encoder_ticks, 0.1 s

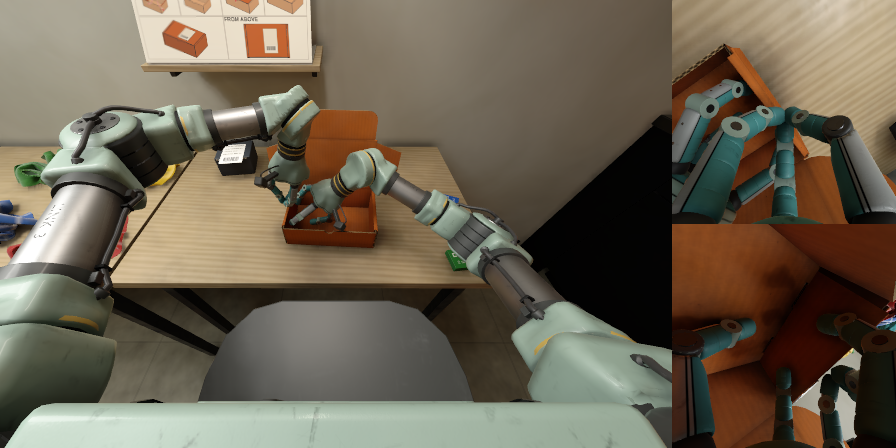R joints 61 16 -62 86 -122 78 130, 534 96 40, 5 69 -72, 4 72 69, 68, tips 0 -39 144, 38 22 146, -38 21 147. L joints 94 21 -93 87 -138 126 107, 537 133 98, 2 24 -97, 7 97 24, 0, tips 0 8 147, 6 -3 147, -7 -3 147. Torso joints 268. Base. Head 0 50. Camera 99 0 519, 64 0 -77, 0 -100 0
2744,2225,1341,3029,655,2931,3524,68,0,-39,144,38,22,146,-38,21,147,3112,2286,991,3042,481,3479,3268,0,0,8,147,6,-3,147,-7,-3,147,268,0,0,2048,2047,2617

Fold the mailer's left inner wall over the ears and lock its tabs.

2735,2218,1332,3008,652,2927,3512,100,0,-80,143,40,25,147,-39,23,147,3107,2287,991,3040,479,3474,3268,0,0,4,145,1,0,143,-3,0,144,268,0,0,2048,2047,2617
